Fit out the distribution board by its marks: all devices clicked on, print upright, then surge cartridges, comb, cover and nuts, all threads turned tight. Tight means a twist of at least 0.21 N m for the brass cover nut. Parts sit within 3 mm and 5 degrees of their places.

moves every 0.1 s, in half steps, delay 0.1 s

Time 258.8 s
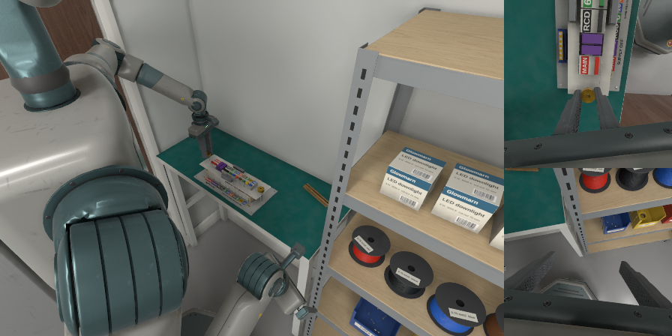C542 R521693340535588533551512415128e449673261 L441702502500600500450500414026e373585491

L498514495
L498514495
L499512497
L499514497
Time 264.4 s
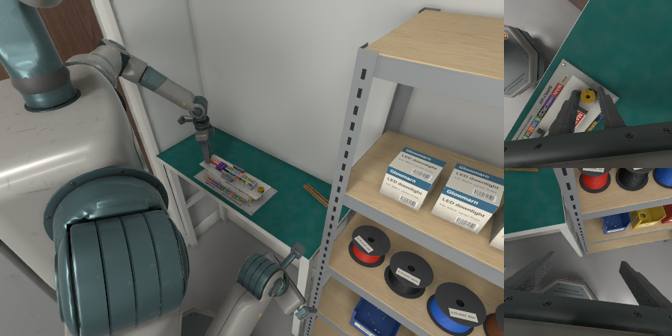C542 R521693340535588533551512415128e449673261 L441708502500600500486500599036e377586492

L499496497500352500500
L499496497500352500500
L499498497502350501500
L501498498502350501500e502500501
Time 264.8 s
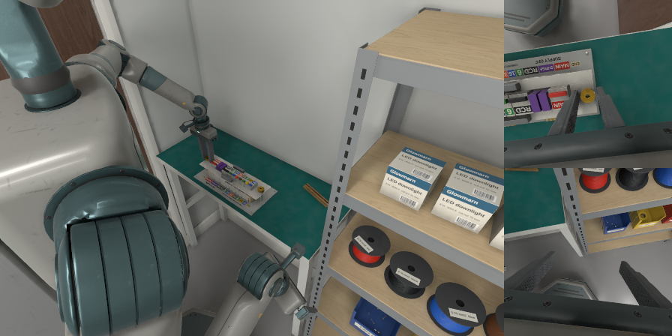C542 R521693340535588533551512415128e449673261 L441708502500600499414500551036e376586492

L499498497502350501500
L499498497500352500500
L499498497500352500500
L499498497500350500500
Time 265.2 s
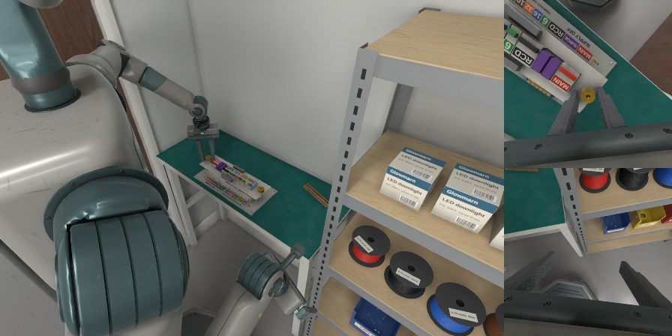C542 R521693340535588533551512415128e449673261 L441708502500600500404500473036e376586492

L499498497500358500500
L501496498500396500500
L499498497500440500500
hold
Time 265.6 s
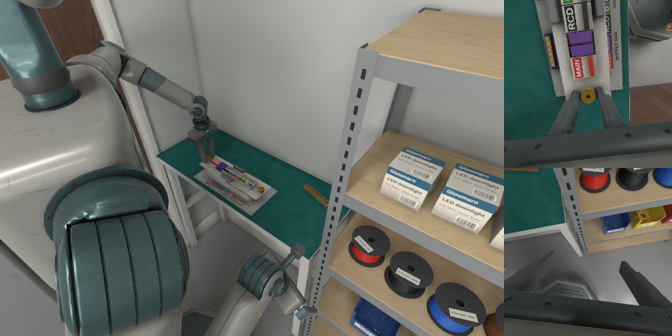C542 R521693340535588533551512415128e449673261 L441708502500600500444500417036e375587492

hold
hold
hold
L499496497500544500477
